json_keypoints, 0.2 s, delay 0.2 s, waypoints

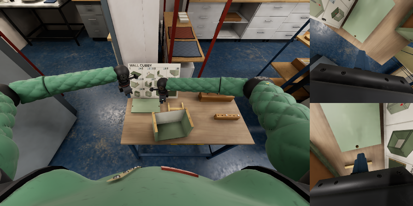R 706 -55 63, -1 0 -100, 100 0 -1, 0. L 659 184 201, -1 -2 -100, -90 -44 2, 0. Base. Head 0 54. Camera 139 3 859, 57 0 -82, 0 -100 0
{"right": {"points": [707.0, -54.8, 182.8, 696.0, -55.1, 62.9, 716.0, -55.0, 62.8]}, "left": {"points": [659.9, 187.1, 320.5, 650.0, 180.0, 200.7, 668.0, 188.7, 200.4]}, "base": [0.0, 0.0, 0.000], "head": [0.000, 0.950]}

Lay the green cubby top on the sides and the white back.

{"right": {"points": [707.3, -55.1, 180.5, 696.6, -55.2, 60.6, 717.1, -55.1, 60.5]}, "left": {"points": [693.5, 211.2, 234.6, 683.3, 207.9, 114.6, 703.4, 210.6, 114.6]}, "base": [-0.2, 0.1, 0.000]}
